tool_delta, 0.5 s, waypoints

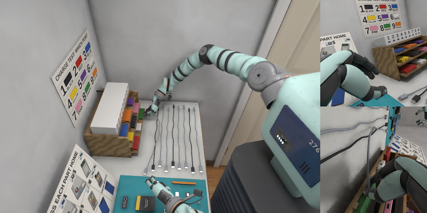R -78 826 763, -73 69 2, -2 0 -100, 0, tips 13 30 104, 15 47 105, 6 38 53. L -8 733 328, -16 69 70, 84 47 -26, 26, tips 13 -20 104, 18 -58 105, 4 -58 105. Base. Camera 875, 0 71 70, 100 0 0

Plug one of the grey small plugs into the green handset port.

R498499504494490508500t502508498i500492498m500500500 L500500500500500500501t500500500i500500500m500500500 B500500500
